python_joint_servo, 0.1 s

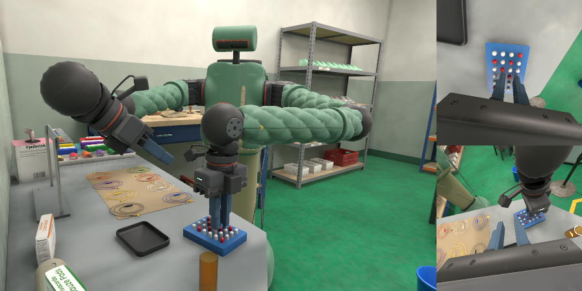R joints 84 14 -67 42 120 -111 84, 964 -53 178, -54 54 -64, 71 71 0, 22. L joints 83 23 -81 72 81 -93 99, 951 68 39, 0 0 -100, -77 64 0, 17. Torso joints 544. Camera 1490 143 322, -97 -15 -21, -16 99 3
right.servo_j([1.467, 0.251, -1.171, 0.741, 2.100, -1.943, 1.473])
right.gripper.move(0.022)
left.servo_j([1.446, 0.395, -1.420, 1.256, 1.419, -1.626, 1.723])
left.gripper.move(0.017)
torso.move(0.544)

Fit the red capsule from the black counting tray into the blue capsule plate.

left.servo_j([1.455, 0.396, -1.414, 1.261, 1.424, -1.639, 1.727])
